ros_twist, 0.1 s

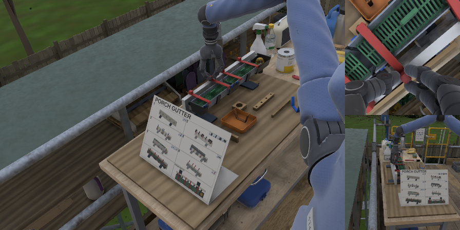R 391 -1043 182, 4 1 -100, 99 10 4, 6, tips 0 -15 176, 15 12 178, -15 14 177. Base. Camera 348 389 1050, 15 -78 -61, -99 -9 -13

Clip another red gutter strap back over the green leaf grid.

twist: {linear: {x: -0.003, y: 0.003, z: -0.049}, angular: {x: 0.00, y: 0.00, z: 0.00}}
gripper: {position: 0.000}
thumb: {thumb_x: 0.000, thumb_y: 0.000, thumb_z: 0.000}
index: {index_x: 0.000, index_y: 0.000, index_z: 0.000}
middle: {middle_x: 0.000, middle_y: 0.000, middle_z: 0.000}
cmd_vel: {linear: {x: 0.000, y: 0.000}, angular: {z: 0.00}}
